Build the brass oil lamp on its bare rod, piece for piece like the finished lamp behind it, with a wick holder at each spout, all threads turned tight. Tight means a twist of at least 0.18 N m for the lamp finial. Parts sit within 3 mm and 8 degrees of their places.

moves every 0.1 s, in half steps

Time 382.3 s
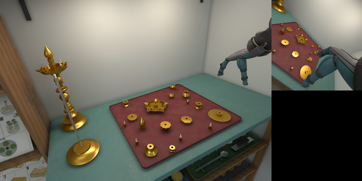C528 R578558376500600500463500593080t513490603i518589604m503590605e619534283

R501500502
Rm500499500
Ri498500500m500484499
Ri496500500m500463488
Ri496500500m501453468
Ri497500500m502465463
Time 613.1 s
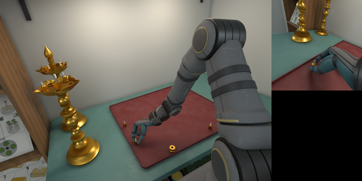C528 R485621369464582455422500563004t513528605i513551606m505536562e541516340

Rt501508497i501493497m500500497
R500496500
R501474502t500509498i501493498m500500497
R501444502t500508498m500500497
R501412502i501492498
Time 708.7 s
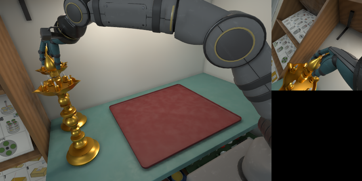C528 R427526363459591504428465560013t500520605i525554606m506537559e538513323

Rt513511497i492490496
Rt513512497i493489496
Rt512513497i494488496
Rt511514497i496488496
Rt505500500i496502500
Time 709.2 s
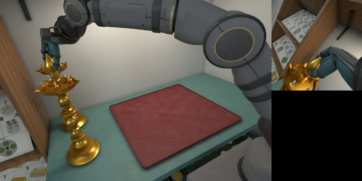C528 R426526363459591505428465560019t510515605i515557605m506537559e538513323

R503500501t503498500i498504500
Rt502497500i499506500
Rt498497500i502504500
Rt492499500i508501500
Rt486503500i514497500
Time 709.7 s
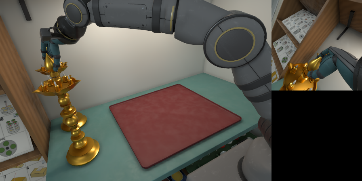C528 R427526363459591504428465560026t510511605i516563606m506537559e538513323

Rt485507500i515493500
Rt490508500i508492500
Rt499511500i500490499
Rt508514499i494487497
Rt510515499i492487496
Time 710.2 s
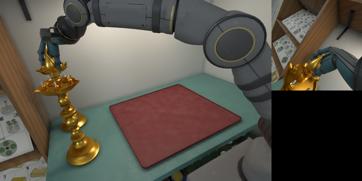C528 R427526363459591504428465560012t497521605i528553605m506537559e538513323

Rt511509500i493490497
Rt511509500
Rt512509499i493490496
Rt513510498i493490496
Rt513511498i492490496
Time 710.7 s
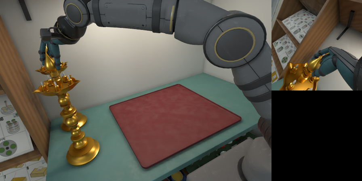C528 R427526363459591504428465560014t501519605i523555606m506537559e538513323

Rt513512497i493489496
Rt512513497i494488496
Rt511514497i495488496
hold
Rt504499500i498503500
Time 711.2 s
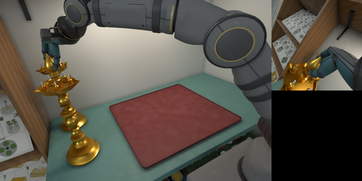C528 R426526363459591505428465560019t511515605i513557605m506537559e538513323

Rt502496499i500505500
Rt500496499i501505500
Rt495498500i506503500
Rt488502500i512499500
Rt485506500i515495500
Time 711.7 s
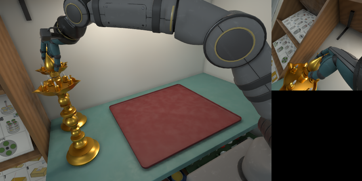C528 R427526363459591504428465560026t509511605i516563605m506537559e538513323

Rt488508500i511493500
Rt496509500i504491499
Rt504513500i496488498
Rt509515499i492486497
Rt511510500
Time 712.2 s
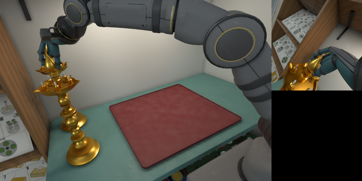C528 R427526363459591504428465560010t497522605i527552605m506537559e538513323

Rt512509500i494490497
Rt512509499i494490496
Rt512510498i493490496
Rt512510498i492490496
Rt513511498i492490496
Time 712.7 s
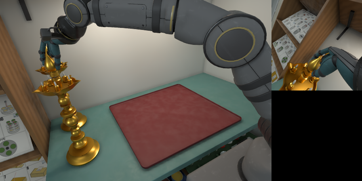C528 R427526363459591504428465560015t502518605i523555606m506537559e538513323

Rt513512497i493489496
Rt512514497i494488496
Rt510515497
Rt504500500i496502500
Rt502497499i498505500
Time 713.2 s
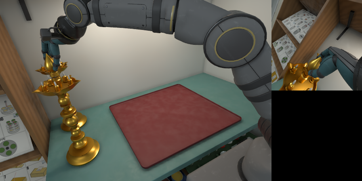C528 R427526363459591505428465560020t511515605i513558605m506537559e538513323

Rt501496499i499505500
Rt497498500i503503500
Rt491500500i510500500
Rt486504500i515496500
Rt485507500i514494500
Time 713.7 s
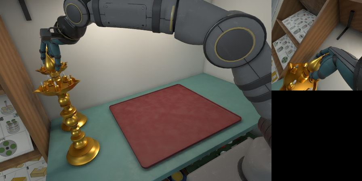C528 R427526363459591504428465560024t504513605i522561606m506537559e538513323

Rt492508500i507492500
Rt501512500i499490499
Rt508515500i493486497
Rt510514499i493487496
Rt512509500i494490497
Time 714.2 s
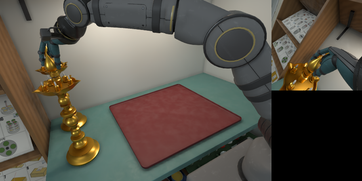C528 R427526363460591504428465560010t498522605i527552605m506537559e538513323

Ri493490496
Rt512508499i492490496
Rt513510498i492490496
Rt513511498i492490496
Rt513512497i493489496
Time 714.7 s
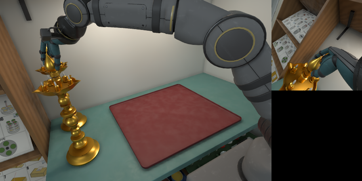C528 R427526363460591504428465560017t504517605i520556606m506537559e538513323

Rt512513497i494488496
Rt511514497i496487496
hold
Rt503499500i498503500
Rt502496499i499506500
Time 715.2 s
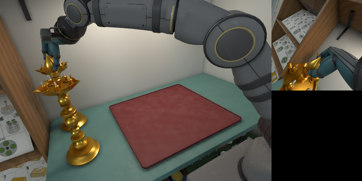C528 R427526363459591505428465560021t512514605i513559605m506537559e538513323

Rt499497499i501505500
Rt493499500i506502500
Rt487502500i513498500
Rt484506500i515494500
Rt489508500i510493500
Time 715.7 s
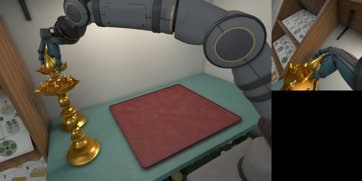C528 R427526363459591504428465560020t498515605i527559606m506537559e538513323

Rt498510500i502491499
Rt506513500i495488498
Rt510514499i492486496
Rt511509500i493489497
Ri494490497
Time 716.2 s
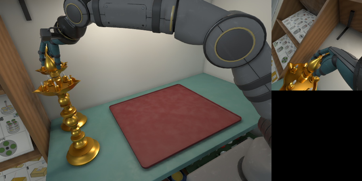C528 R427526363459591504428465560011t498521605i526553606m506537559e538513323

Rt512509499i493490496
Rt513509498i493490496
Rt513510498i492490496
Rt513511498i493489496
Rt513513497i494489496
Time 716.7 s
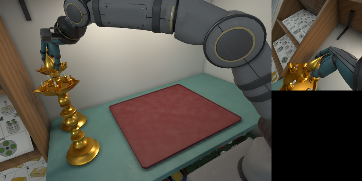C528 R427526363459591504428465560018t506517605i518557606m506537559e538513323

Ri496488496
Rt510515496i497487496
Rt504499500i497502500
Rt503497500i498505500
Rt501496500i500505500
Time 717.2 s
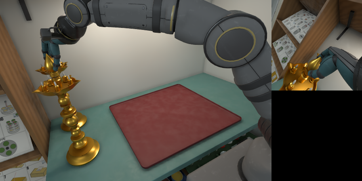C528 R427526363459591504428465560023t512513605i512560605m506537559e538513323

Rt496498500i504503500
Rt490501500i511500500
Rt485505500i515496500
Rt486507500i513494500
Rt494509500i506492500
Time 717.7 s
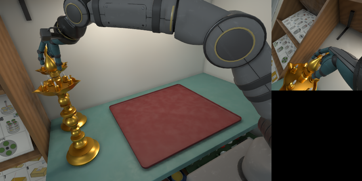C528 R427526363459591504428465560019t496516605i529558606m506537559e538513323

Rt503512500i497488499
Rt510515499i493486496
Rt512510500i493489497
hold
Rt511509499i493490496
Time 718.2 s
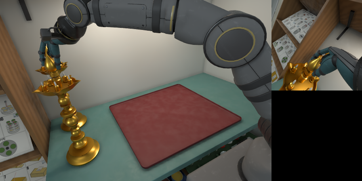C528 R427526363459591504428465560012t499520605i526553606m506537559e538513323

Rt512510498i493490496
Rt512510498i492490496
Rt513511498i492490496
Rt513512497i493489496
Rt512514497i495488496
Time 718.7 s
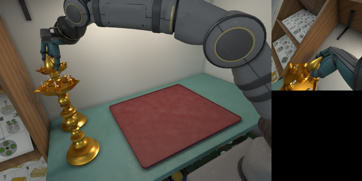C528 R426527363459591504428465560019t507516605i517557606m506537559e538513323

Rt510515497i496488496
Rt505501500i497501500
Rt503498500i498504500
Rt502496499i499506500
Rt499497500i502504500
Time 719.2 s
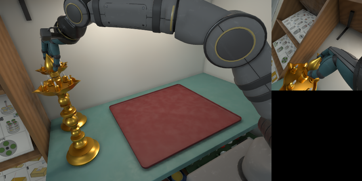C528 R427526363459591504428465560025t512512605i512562605m506537559e538513323

Rt492500500i508501500
Rt486504500i514496500
Rt485507500i515493500
Rt490508500i509493500
Rt500511500i501491499
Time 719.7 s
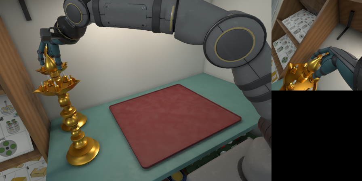C528 R427526363459591504428465560016t495518605i529556606m506537559e538513323

Rt508514499i494487497
Rt510514499i492486496
Rt511509500i493490497
Rt511509500
Rt512509499i493491496
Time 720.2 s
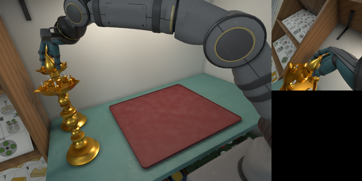C528 R427526363459591504428465560012t499520605i526553606m506537559e538513323

Rt513510498i493490496
Rt513511498i492490496
Rt513512497i493490496
Rt512513497i493489496
Rt511514497
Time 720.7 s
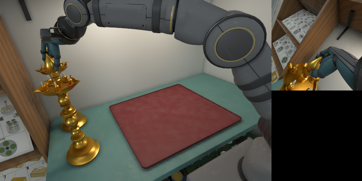C528 R426527363459591504428465560019t508515605i516557605m506537559e538513323

Rt510515497i497488497
Rt504499499i498503500
Rt502497499i499506500
R501500502t500497500i501505500
Rt494498500i505503500
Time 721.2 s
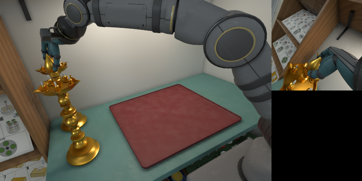C528 R426526363459591504428465560025t512512604i513562605m506537559e538513323

Rt488502500i512499500
Rt484506500i515495500
Rt488508500i512493500
Rt496509500i504491499
Rt505512500i496488498
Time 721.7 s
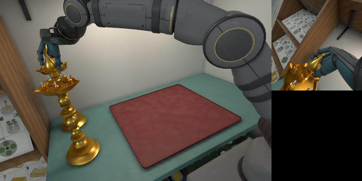C528 R426527363459591504428465560013t497520605i529554605m506537559e538513323

Rt509514499i492486497
Rt511510500
Rt512509500i494490497
Rt512509499i493491496
Rt512510498i492491496
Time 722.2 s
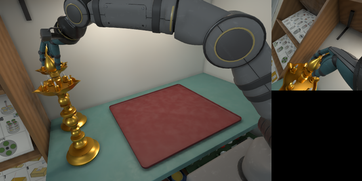C528 R426527363459591504428465560014t500519605i525553605m506537559e538513323

Rt512511498i492490496
Rt513512497i493490496
Rt513513497i494489496
Rt512514497i495488496
Rt510515497i496488497
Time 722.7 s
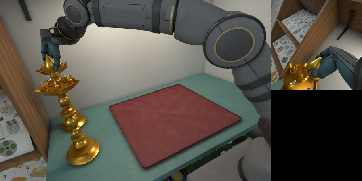C528 R426527363459591505428465560019t510515605i515557605m506537559e538513323

Rt504501500i497502500
Rt502498499i498505500
Rt501497500i500506500
Rt497498500i503504500
Rt491500500i510500500
